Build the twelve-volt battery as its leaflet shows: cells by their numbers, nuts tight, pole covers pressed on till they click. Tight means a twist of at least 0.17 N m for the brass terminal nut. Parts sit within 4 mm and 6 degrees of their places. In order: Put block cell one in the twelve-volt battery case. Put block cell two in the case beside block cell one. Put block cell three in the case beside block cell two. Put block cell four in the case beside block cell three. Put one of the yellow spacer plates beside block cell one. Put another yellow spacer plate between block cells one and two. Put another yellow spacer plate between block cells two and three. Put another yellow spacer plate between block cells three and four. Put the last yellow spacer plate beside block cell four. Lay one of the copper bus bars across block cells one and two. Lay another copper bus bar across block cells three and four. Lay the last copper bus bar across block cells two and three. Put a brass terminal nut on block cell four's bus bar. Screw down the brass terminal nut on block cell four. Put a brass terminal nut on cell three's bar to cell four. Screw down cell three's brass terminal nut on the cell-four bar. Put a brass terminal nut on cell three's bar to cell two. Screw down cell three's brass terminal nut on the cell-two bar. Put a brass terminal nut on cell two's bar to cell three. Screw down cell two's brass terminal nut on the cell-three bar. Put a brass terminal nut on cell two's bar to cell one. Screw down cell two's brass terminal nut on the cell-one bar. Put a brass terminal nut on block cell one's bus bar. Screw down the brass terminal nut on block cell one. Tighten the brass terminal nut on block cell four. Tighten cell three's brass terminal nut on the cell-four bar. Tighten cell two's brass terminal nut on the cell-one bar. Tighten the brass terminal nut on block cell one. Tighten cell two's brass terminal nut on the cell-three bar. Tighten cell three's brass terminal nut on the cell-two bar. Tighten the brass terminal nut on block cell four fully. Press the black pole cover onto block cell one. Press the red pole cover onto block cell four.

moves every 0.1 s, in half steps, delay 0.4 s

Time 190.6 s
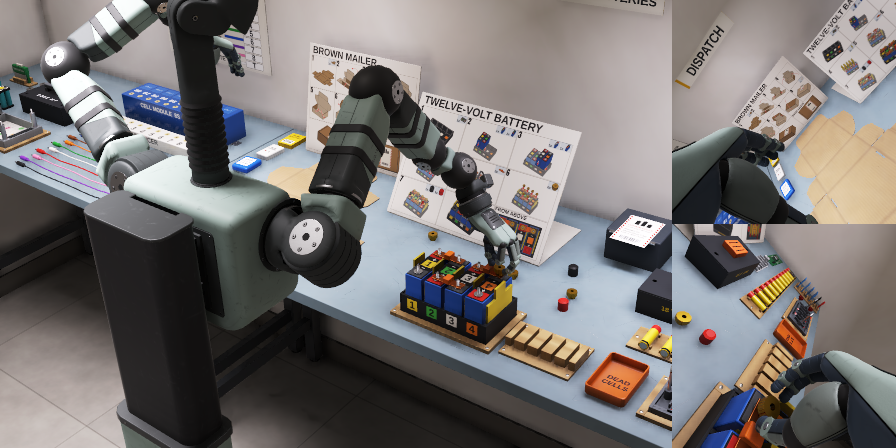C529 R564736622499600499581500441024t513521604i520558605m505558605r492534555e507635606 L428668714500600499438499422081t513510603i518411604m503411605r489410602e360640667

R502498496502402498500
R504498496500404498500
R502500496500404500500
R502500498500400500500
R502498498500392500500
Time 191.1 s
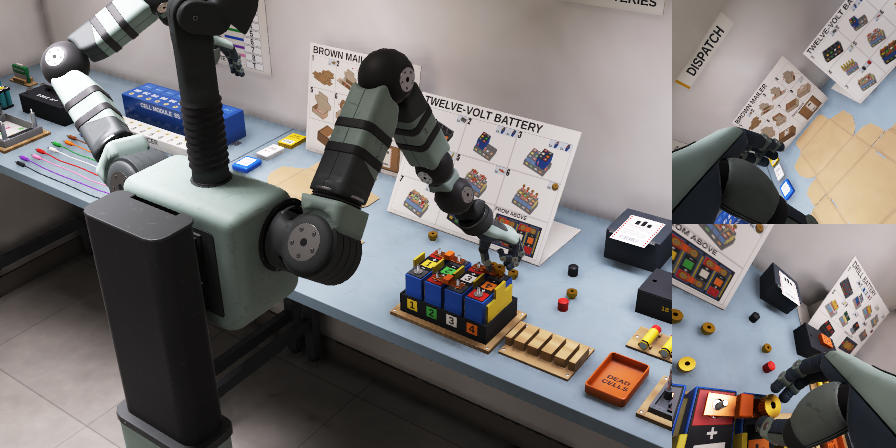C529 R563737622499600500592501539024t513521604i520558605m505558605r492534555e516626591 L428668714500600499438499422081t513510603i518411604m503411605r489410602e360640667

R500498498502386500500
R500498498502384500500
R500500498502384498500
R500500498500386498500
R498498498500386500500
